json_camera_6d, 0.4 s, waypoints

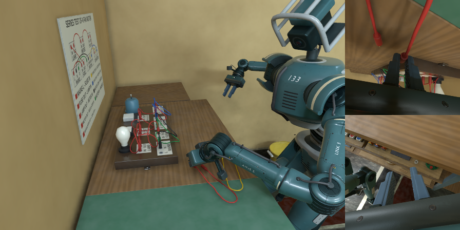R 323 -119 1587, -49 86 -14, -67 -26 70, 28. L 80 179 1002, -31 42 85, -91 14 -40, 11. Base. Camera 595, -5 -92 -38
{"right": {"position": [0.323, -0.119, 1.587], "rotation": [-0.562, -0.438, -0.702, -0.666, -0.264, 0.698], "gripper": 0.028}, "left": {"position": [0.080, 0.179, 1.002], "rotation": [0.289, 0.897, -0.334, -0.906, 0.144, -0.399], "gripper": 0.011}, "base": [0.000, 0.000, 0.000]}

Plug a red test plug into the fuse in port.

{"right": {"position": [0.323, -0.119, 1.587], "rotation": [-0.562, -0.438, -0.702, -0.666, -0.264, 0.698], "gripper": 0.028}, "left": {"position": [0.063, 0.129, 0.991], "rotation": [0.025, 0.874, -0.485, -0.936, -0.150, -0.319], "gripper": 0.000}, "base": [0.000, 0.000, 0.000]}
